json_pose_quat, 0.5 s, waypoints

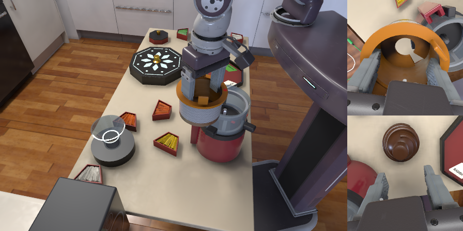R 325 -195 155, -1 0 -100, -39 -92 0, 58. L 416 43 294, 1 0 -100, -92 -38 -1, 73. Base. Camera 571 462 678, -14 -67 -72, -98 21 0
{"right": {"position": [0.325, -0.195, 0.155], "rotation": [0.000, -0.979, 0.201, 0.007], "gripper": 0.058}, "left": {"position": [0.416, 0.043, 0.294], "rotation": [0.003, -0.832, 0.555, -0.006], "gripper": 0.073}, "base": [0.000, 0.000, 0.000]}

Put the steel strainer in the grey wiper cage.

{"right": {"rotation": [0.000, -0.979, 0.202, 0.005]}, "left": {"position": [0.386, 0.032, 0.286], "rotation": [0.000, -0.789, 0.615, -0.001], "gripper": 0.077}}
